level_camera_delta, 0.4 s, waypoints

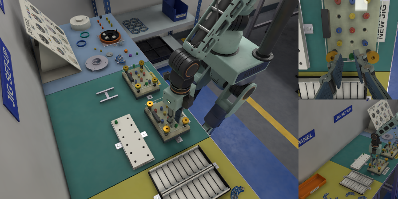R 98 655 444, 0 100 0, 74 0 67, 24. Base. Camera 756, 0 77 64, 100 0 0

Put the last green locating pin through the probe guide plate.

R343491530500500500501 B500500500
